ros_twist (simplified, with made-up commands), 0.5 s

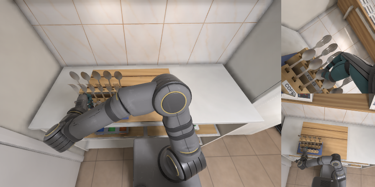R 294 374 165, 50 -10 -86, 87 8 49, 0, tips 13 30 104, 14 46 106, 5 37 59. Base. Head -2 53. Camera 13 157 596, 60 -2 -80, -3 -100 0

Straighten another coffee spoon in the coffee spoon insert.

twist: {linear: {x: -0.001, y: 0.000, z: 0.000}, angular: {x: 0.00, y: 0.00, z: 0.00}}
gripper: {position: 0.005}
thumb: {thumb_x: -0.001, thumb_y: -0.014, thumb_z: 0.002}
index: {index_x: -0.002, index_y: 0.016, index_z: 0.002}
middle: {middle_x: 0.000, middle_y: 0.000, middle_z: 0.000}
cmd_vel: {linear: {x: 0.000, y: 0.000}, angular: {z: 0.000}}
head: {pan: 0.00, tilt: 0.00}
